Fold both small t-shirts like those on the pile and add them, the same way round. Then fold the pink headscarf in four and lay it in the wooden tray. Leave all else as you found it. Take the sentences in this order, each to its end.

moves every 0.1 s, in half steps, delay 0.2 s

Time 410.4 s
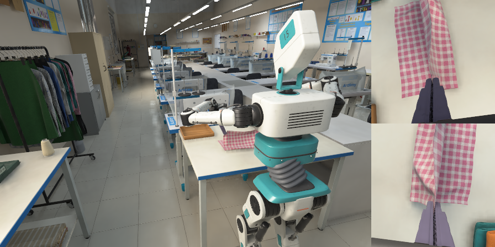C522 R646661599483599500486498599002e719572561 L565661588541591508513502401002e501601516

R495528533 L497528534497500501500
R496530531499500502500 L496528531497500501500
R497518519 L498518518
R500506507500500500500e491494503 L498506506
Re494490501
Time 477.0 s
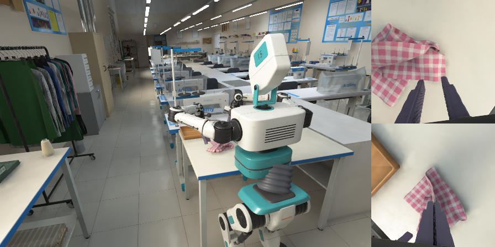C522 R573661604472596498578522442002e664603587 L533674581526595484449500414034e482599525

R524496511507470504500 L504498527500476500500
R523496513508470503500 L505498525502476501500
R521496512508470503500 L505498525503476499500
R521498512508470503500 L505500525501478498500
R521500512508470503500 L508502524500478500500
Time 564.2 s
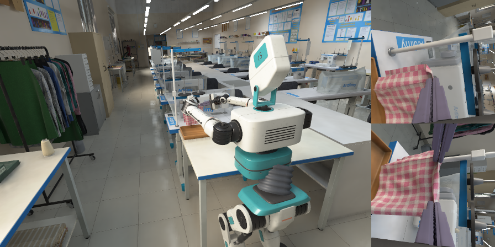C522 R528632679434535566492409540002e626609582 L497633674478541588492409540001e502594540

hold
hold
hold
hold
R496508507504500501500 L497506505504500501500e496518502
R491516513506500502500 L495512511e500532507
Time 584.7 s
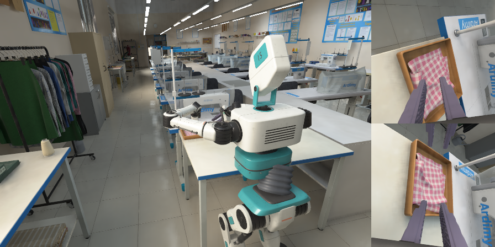C522 R548655629445563555497433574027e660622586 L508655625492574567497432574027e475602515

R519502500487508498500 L534502477495530516500e497484493
R518502502487508498500 L536502478495530516500
R518502502487508498500 L536502478496530514503
R519504500486508496500 L534504477496530514500
R517502499488508497500 L533502479496530514500
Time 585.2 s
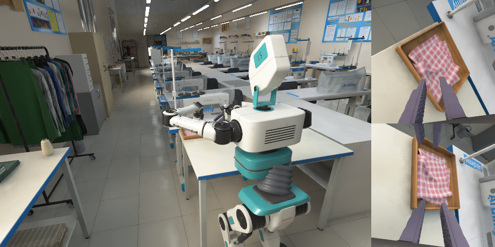C522 R553656629450570551501442581030e661621586 L517655619499576565526437573027e474600514

R517502499487508498500 L534500477495532516500
R518504502487508498500 L534502477495532516500
R518502502487508498500 L534502477496530514500
R519502500487508498500 L534502477496530514500
R519502500486508496500 L534502477496530514500
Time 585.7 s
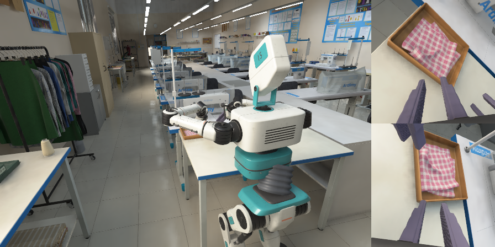C522 R558656629455577545506452588030e661619586 L526656613507579561555446564030e474598514

R517502499486508496503 L534504477495530516500
R517502499487508498500 L533502476495530516500e507482507
R519502500487508498500 L533502476496530514500
R519502500487508498500 L534502477496530514500
R516502498487508498500 L533502476496530514503
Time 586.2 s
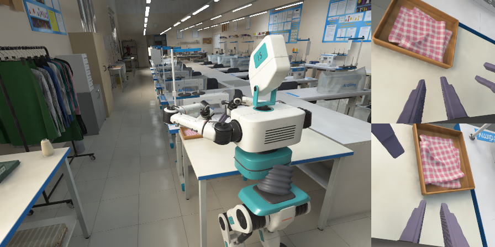C522 R563657629460583538512464592030e661618587 L536657607512583555578458547030e476595515

R517502499488508497500 L533502476496530514500
R517502499488508497500 L533502476495530516500
R519502500487508498500 L533502476495530516500
R517502499487508498500 L533502476496530514500
R519502500485508497500 L533502476496530514500
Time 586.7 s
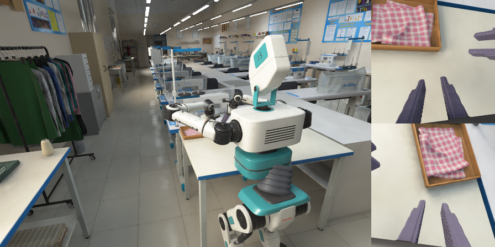C522 R568657629465589530519475595033e661617587 L545657600515587547593472523033e479593519

R517502499487508498500 L531502478495530516500
R517502499488508497500 L531502478496528514500
R517502499488508497503 L531502478496528514500
R516500498487508498500 L531500475496530514500
R517500499487508498500 L531500475495530516500e524480518
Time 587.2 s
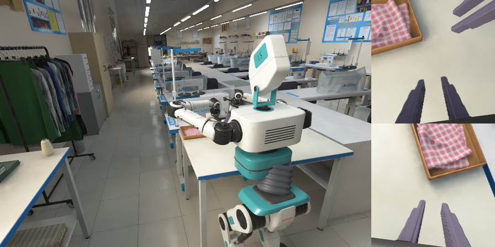C522 R573658629468593521526487596033e661616587 L554658594514591539599486496033e483590523

R518502498487508498500 L533502476495530516500
R517502499488508497500 L529502478496528514500
R512500500492504497500 L516502487497518508500
L505500496
hold
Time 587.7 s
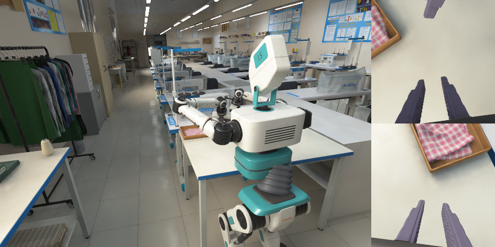C522 R577658629471595512533498595036e661615587 L562658588511594532596498471033e490586529

hold
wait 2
B497500500
B486500500
B472500500
B459500501
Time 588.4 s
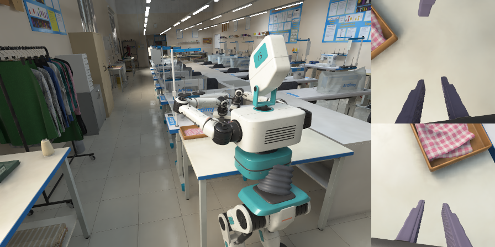C522 R578658629472595510533500594036e661615587 L563658586511595530594500466033e490586529

B449500501
B443500501
B441500501
R500500500 B444500501
B451500500
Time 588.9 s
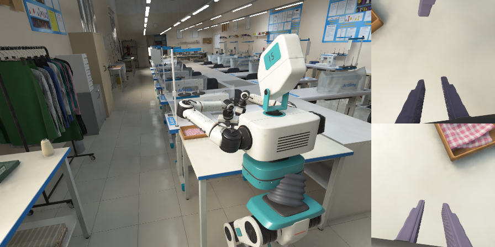C522 R585658606472595510533500594036e667615565 L570658564511595530594500466033e497586507

B460500500
B473500500
B487500501
B497500503
B499500508
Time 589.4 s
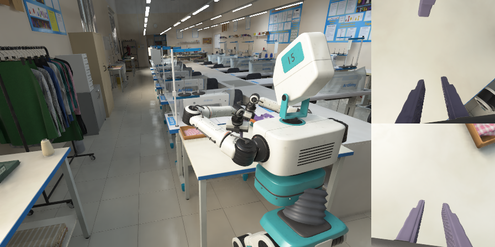C522 R592658582472595511533499594036e675615541 L577658540511594531594500466033e505586483

B496500516
B492500524
R498498499 B490500531
B488499537
R498500499 B486499544
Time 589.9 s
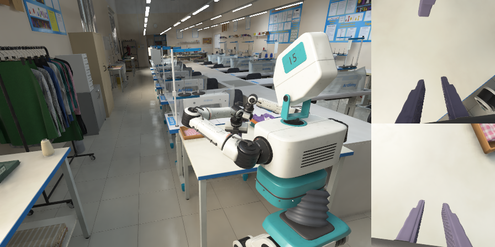C522 R586658579471595509529500596036e670615541 L573658536509595531596500471033e503586475

L498500499 B483499551
B482499557
R498500499 B481499562
B479499566
B478499570
